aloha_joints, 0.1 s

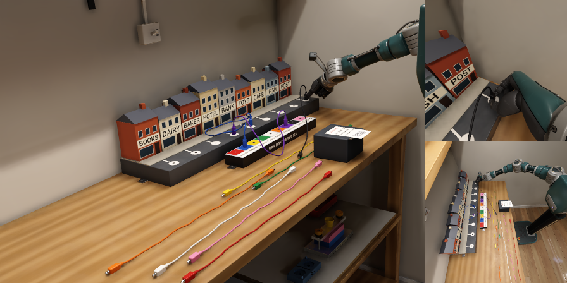R joints 72 53 -97 53 31 -34 136, 728 -525 64, 66 12 -74, 22 -98 4, 2, tips 18 36 124, 15 61 127, 7 45 63, -10 43 56, -22 42 51. Torso joints 693. Base. Camera -220 1153 550, 62 -71 -32, -77 -64 -8
[1.257, 0.925, -1.688, 0.929, 0.544, -0.592, 2.367, 0.02, 0.018, 0.036, 0.124, 0.015, 0.061, 0.127, 0.007, 0.045, 0.063, -0.010, 0.043, 0.056, -0.022, 0.042, 0.051, 0.693, 0.000, 0.000, 0.000]

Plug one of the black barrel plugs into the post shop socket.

[1.256, 0.924, -1.689, 0.927, 0.544, -0.591, 2.367, 0.08, 0.017, 0.030, 0.124, 0.014, 0.066, 0.126, 0.007, 0.045, 0.065, -0.010, 0.042, 0.057, -0.021, 0.041, 0.051, 0.693, 0.000, 0.000, 0.000]
